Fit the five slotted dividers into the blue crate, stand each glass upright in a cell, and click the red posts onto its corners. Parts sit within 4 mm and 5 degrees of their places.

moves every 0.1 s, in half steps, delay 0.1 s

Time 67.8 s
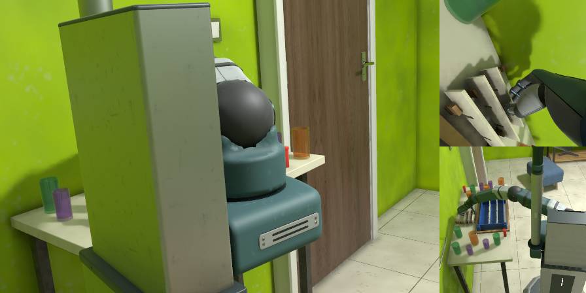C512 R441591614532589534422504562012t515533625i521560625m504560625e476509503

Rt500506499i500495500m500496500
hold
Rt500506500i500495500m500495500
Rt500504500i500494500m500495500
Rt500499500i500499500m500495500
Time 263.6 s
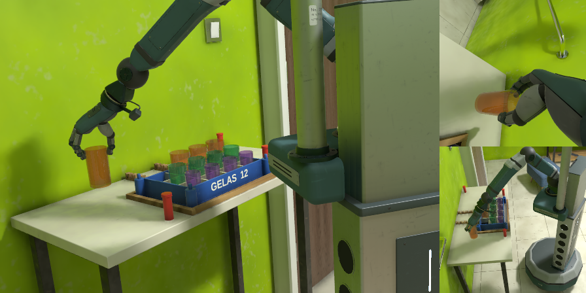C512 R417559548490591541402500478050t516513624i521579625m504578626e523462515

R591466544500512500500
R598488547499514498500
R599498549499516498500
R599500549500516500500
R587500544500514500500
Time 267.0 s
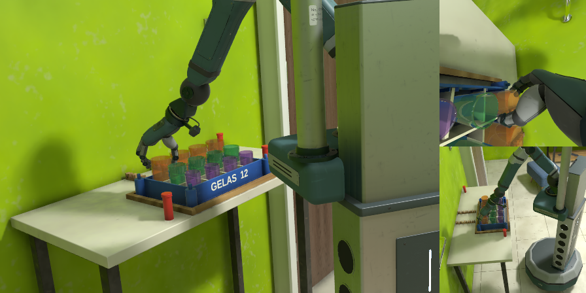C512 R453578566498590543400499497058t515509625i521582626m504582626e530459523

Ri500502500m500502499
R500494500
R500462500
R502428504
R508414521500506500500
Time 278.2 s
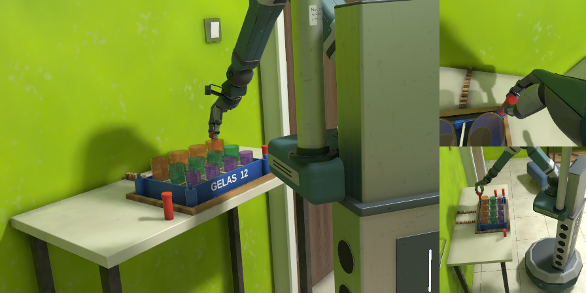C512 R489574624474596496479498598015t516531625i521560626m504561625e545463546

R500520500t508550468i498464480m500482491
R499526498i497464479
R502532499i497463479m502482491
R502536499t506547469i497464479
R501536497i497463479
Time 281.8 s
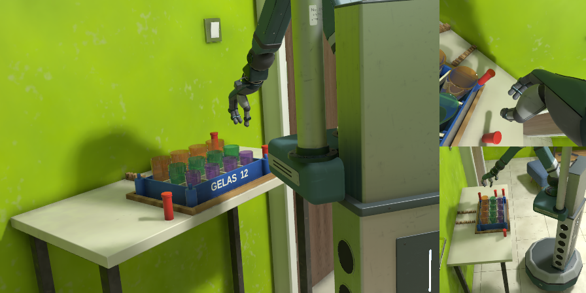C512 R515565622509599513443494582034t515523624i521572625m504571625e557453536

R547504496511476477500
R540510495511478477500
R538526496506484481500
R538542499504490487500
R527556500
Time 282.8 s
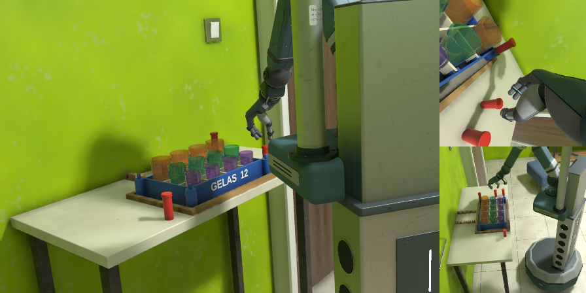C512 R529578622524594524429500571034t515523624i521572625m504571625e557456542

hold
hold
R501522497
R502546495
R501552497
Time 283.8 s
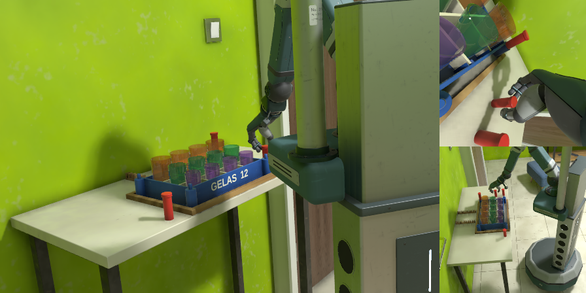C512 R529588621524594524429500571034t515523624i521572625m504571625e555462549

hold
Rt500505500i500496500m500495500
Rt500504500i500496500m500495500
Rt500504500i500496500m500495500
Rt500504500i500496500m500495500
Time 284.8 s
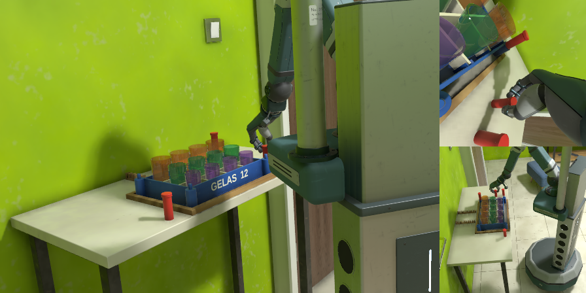C512 R529588621524594524429500571018t515528625i521562626m504562626e555462549

Rm500496499
hold
Rt500507498i499496499
hold
hold
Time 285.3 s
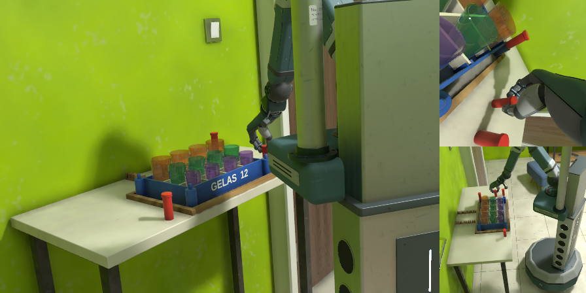C512 R529588621524594524429500571016t516532624i521563625m504562626e555462549

R500466500
R500430496
R499412480500498500500
R497414463500496500500
R494430440500494500500m500496498
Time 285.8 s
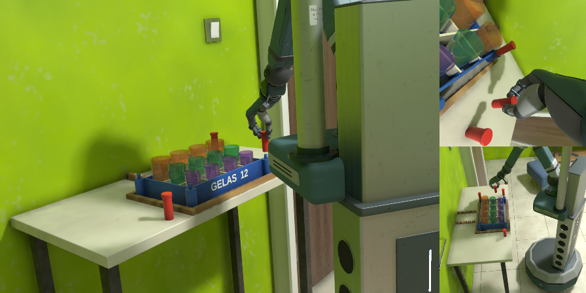C512 R529574618524594525429500570016t516531624i521563625m504562626e558455540

R493452419500492500500t500508498i500495498
R492476408500490500500t501509497i500494498m501495498
R491492406497488499500
R492500417497488499500i500495499
R493502437500490500500
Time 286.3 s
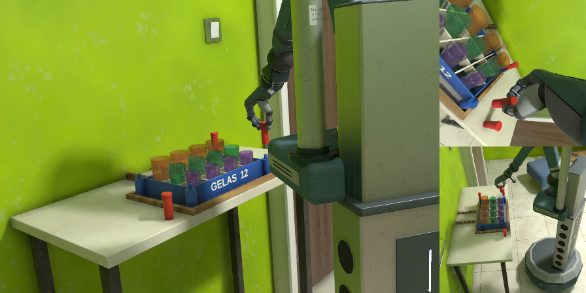C512 R527565594522594527422500563015t516531624i521562625m504561625e565446516

R495510464
R498518487
hold
R498506501
hold
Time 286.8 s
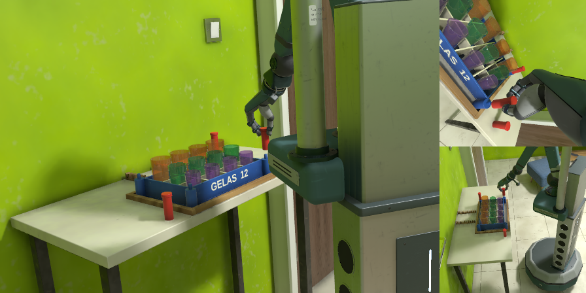C512 R526568590521594528421500561015t516531624i521562625m504561625e565446515

hold
hold
hold
R496502506487502496500
R492506515476504492500
R488508522470506490500
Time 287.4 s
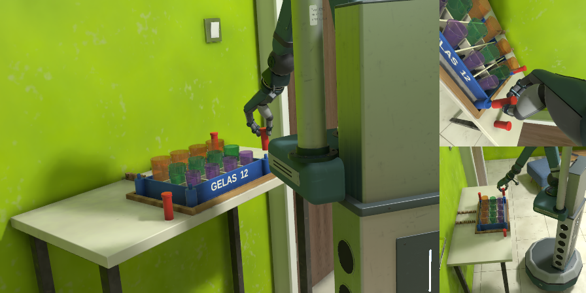C512 R526569591524595519422508562015t516531624i521562625m504561625e563446518

R488508522470506488500
R491506518472506489500
R494506514479506493500
R497508508489504496500
R499508503
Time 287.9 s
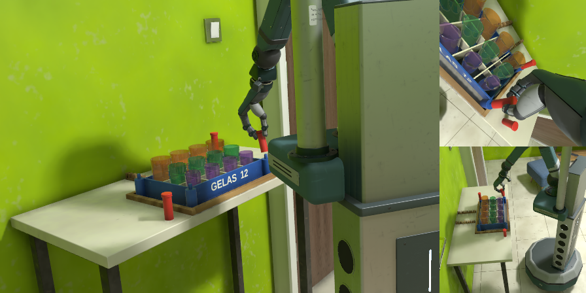C512 R524571594532595497426527562015t516531624i521562625m504561625e559449526

R502506499500500500500
R503504496
R503504496
R502502495
R502502495
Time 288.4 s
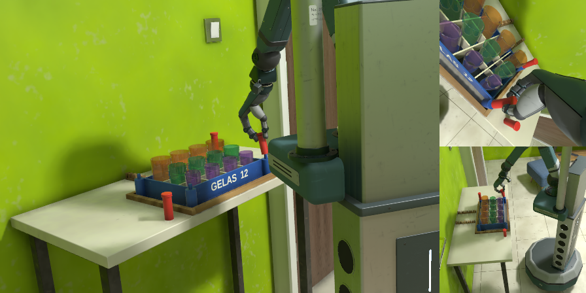C512 R524572594532595497426527562015t516531624i521562625m504561625e559449527

R503502496503500501500
R504504491513500507500
R508504485524500512500
R509502482532500515500
R509504482532500515500
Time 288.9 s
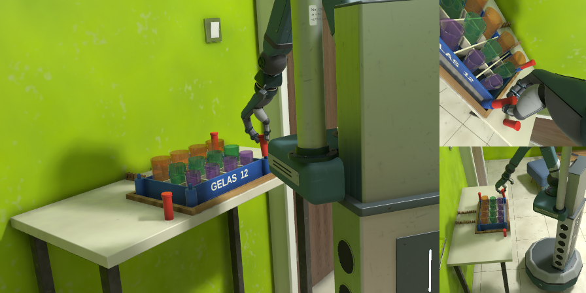C512 R525573591525596512425511565015t516531624i521562625m504561625e561448522

R506508486523500511500
R503508492512500505500t500509498
R501506497505500502500
hold
R500500500500500500500
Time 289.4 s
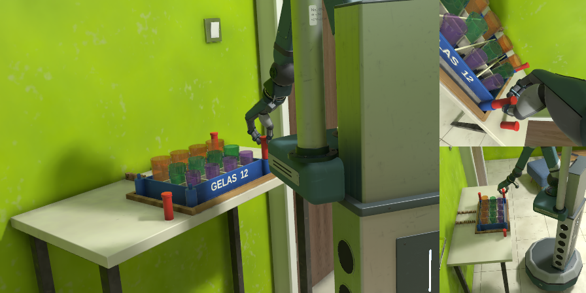C512 R526574590519595523424499565015t516531624i521562625m504561625e561447522

R500500500
Rt500514496i499491497m500494498
R500504500t502529488i499481492m500489495
R500510500t505545475i498470485m500483492
R500516500t507549470i498468482m501481490
R502522499m502480490
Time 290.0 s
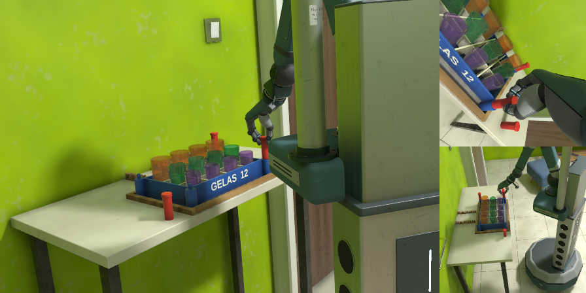C512 R526575590519595524424499565011t514534624i522560624m503561625e561448523

R502528499
R502534499t509548469i497470484m499480490
Ri497471484
hold
R500516504
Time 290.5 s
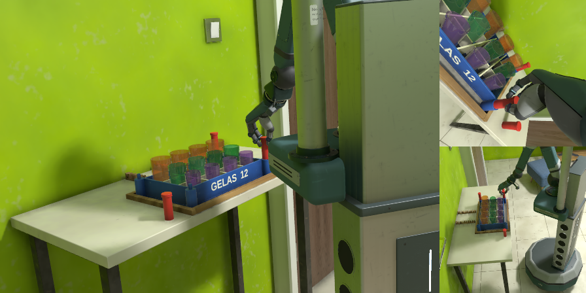C512 R526576589518595524424498565009t511535623i522559624m499560625e560448524

R500504504
R500496504
R500490504
R500488504
hold
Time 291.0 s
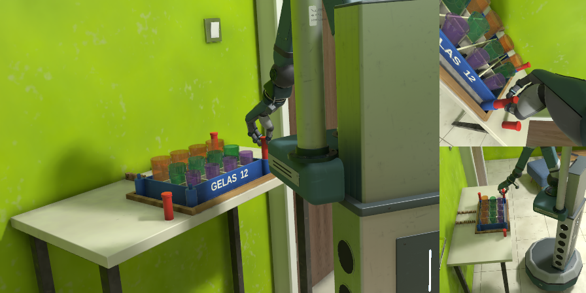C512 R526575590519596523424499565010t512535623i522559624m499561625e561448523

hold
hold
R503496501t507537481i497477489m505484492
R503500501t502514495i499492497m502495498
Rt500499500i500502500m500501500
Rt500497500i499505501m499503500
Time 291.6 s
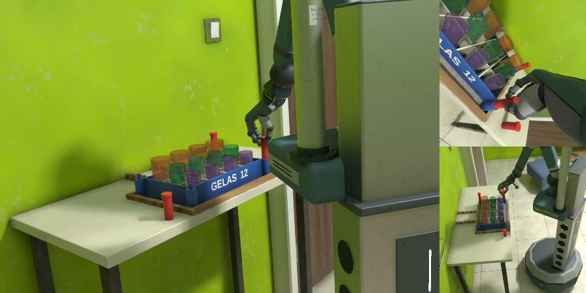C512 R526575590519596523424499565010t512534623i523557624m499562626e561448523

Rt500496499i500506500m499504499
Rt502489500i500514501m501510499
Rt503488501i498514501m503508500
Rt503493501i498507501m503505500
Ri499500500m503501500
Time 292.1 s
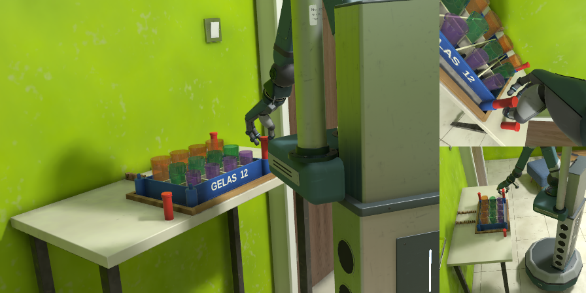C512 R526575590519595523424499565034t514522624i522573625m500571625e561448523

R502496499i500497500m503500500
R504470503i500498500
R510446511500504500500
R528450533502508499500
R545470558503512496500
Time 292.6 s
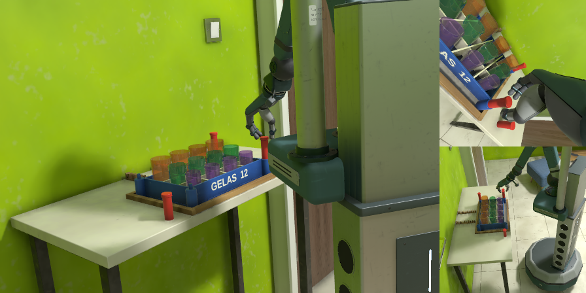C512 R528567592519595523426499567034t515522624i521571625m504571625e565446516

R555488573502516495500i500501500
R557502572502516495500
R552528563503512496500
R543552550503510496500
R526560529
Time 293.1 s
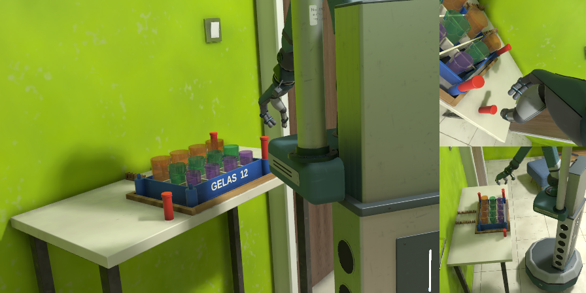C512 R540569609525594522434500575034t515522624i521572625m504571625e564449528

R512552510
R504530500
hold
hold
hold
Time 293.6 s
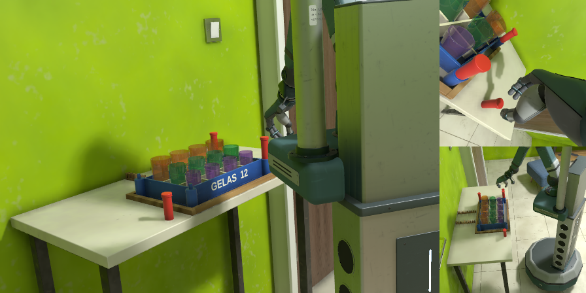C512 R543578611526594522435500576034t515522624i521572625m504571625e563452535

hold
R500524500
R500548500501502502500
R501552502
R500542500
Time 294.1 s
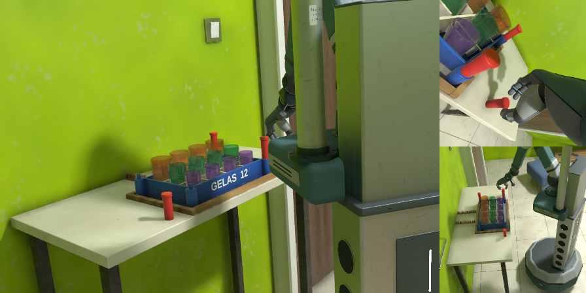C512 R543585611526594522436500577034t515522624i521572625m504571625e561456542

R501524497
hold
R500500500
Rt500504500i500496500m500495499
Rm500495499
Ri500496500m500495500
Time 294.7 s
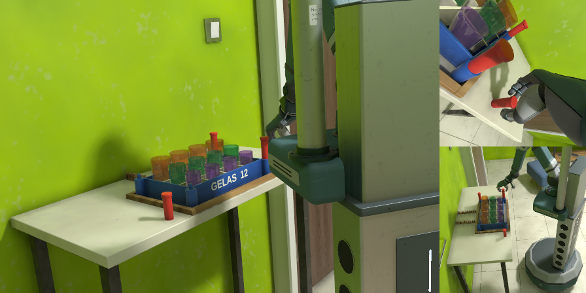C512 R543588611526594522436499577031t515524624i521570625m504569625e560458545

Rt500503500i500496500m500496500
Rt500503500i500496500m500496500
Ri500496500m500495500
Rt500503500i500495500m500496500
Rt500503500i500495500m500496500
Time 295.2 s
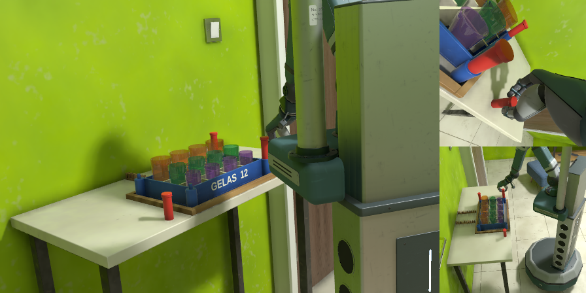C512 R543588611526594522436499577020t515528624i521564625m504562625e560458545

Rt500503500i500495500m500495500
Rt500499500i500499500m501500500
Rt500504499i499498499m500500499
Rt501509498i499496498m500499499
Rt501510498m500498499
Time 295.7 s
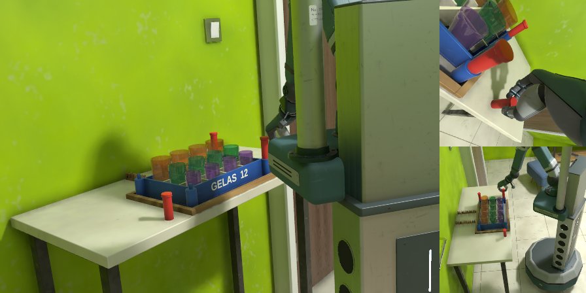C512 R543588611526594522436499577017t515528624i521561625m504561625e560458545

Ri500494498m500497499
Rm500496499
hold
hold
R500462500
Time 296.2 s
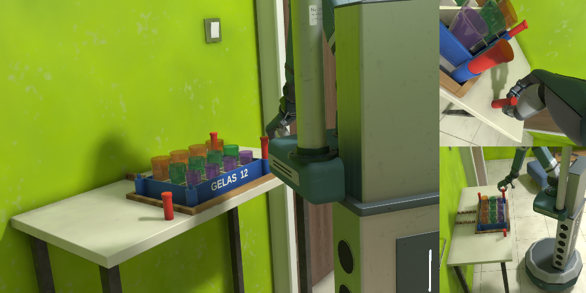C512 R543588611526594522436499577015t515530624i521561625m504560625e560458545

R500424500
R501402497
R498398496
R487398487499496498500
R474406471499490498500
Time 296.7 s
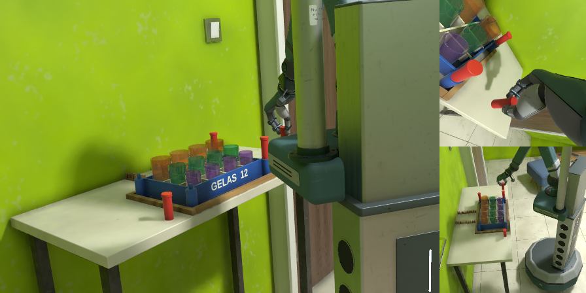C512 R543570611526594522436499577015t515530624i521561625m504560625e565449528

R456430448500486500500
R442456433498480501500
R433480424500476500500
R427494418500474500500
R425500417498472501500
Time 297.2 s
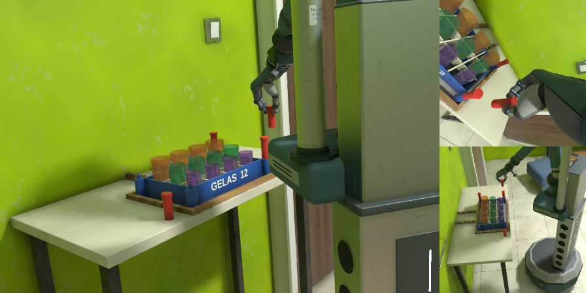C512 R529553595522594527423500564015t515530624i521561625m504560625e571444504

R424502415498470501500
R424502415498470501500
R424500415498468501500
R424502415498468501500
R423502414499468503500
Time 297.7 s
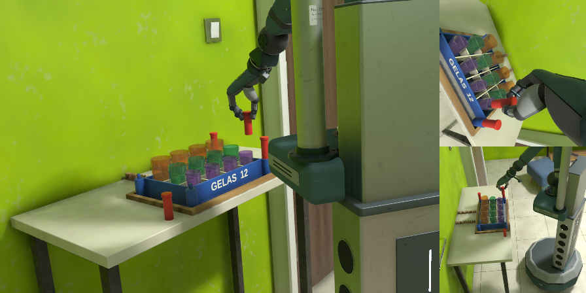C512 R510553573514594531409500541015t515530624i521561625m504560625e574444498

R423502414499466503500
R422500412498466501500
R423502414498468501500
R425502413498468501500
R424502411498468501500
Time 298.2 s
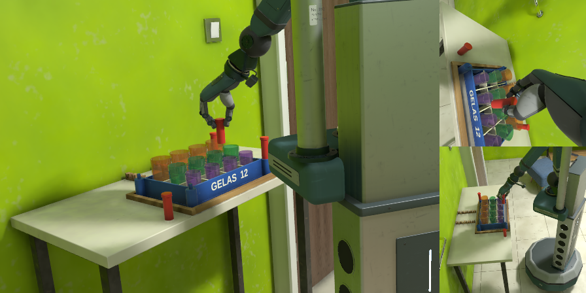C512 R491553552504594534401500512015t515530624i521561625m504560625e574444499

R425508413499470503500
R432532422499474503500
R443556435498478501500
R465566457500486500500
R485562479
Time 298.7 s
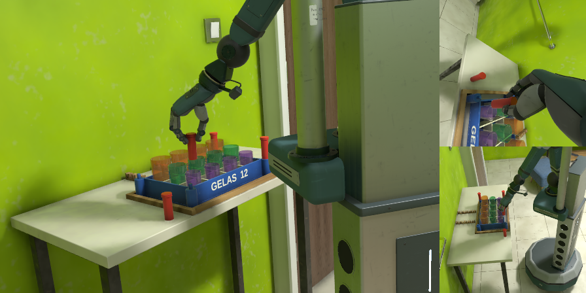C512 R475561533496594534401500489015t515530624i521561625m504560625e560445504

R495540491
hold
R500502496
hold
R499500498500500500500
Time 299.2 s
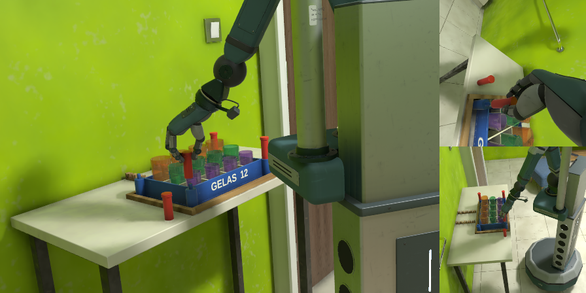C512 R474567531495594534401500487015t515530624i521561625m504560625e555446506

Rt500508498i500495499
R500500500
hold
R500500500499500498500
R495502503495502489500
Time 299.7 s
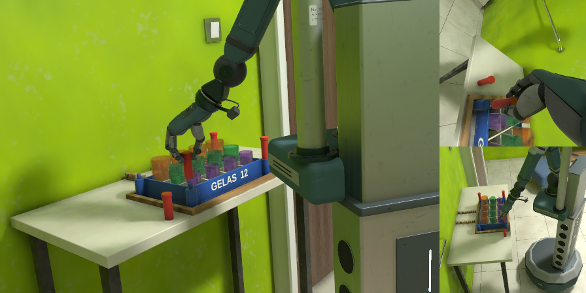C512 R474568531496594534401500487015t515530624i522561625m504560625e554446506

R487506505490504480500
R479510508488504472500
R479510508487504471500
R483508506489506474500
R487506505490506480500
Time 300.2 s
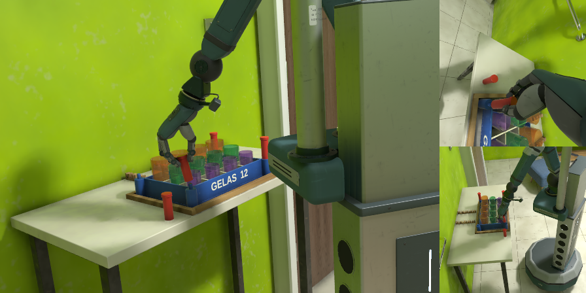C512 R470570533519595524403522490015t515530624i522561625m504560625e546449508

R492508502495502489500
R498508501498500496500
R502506499
R504504500
R505504497
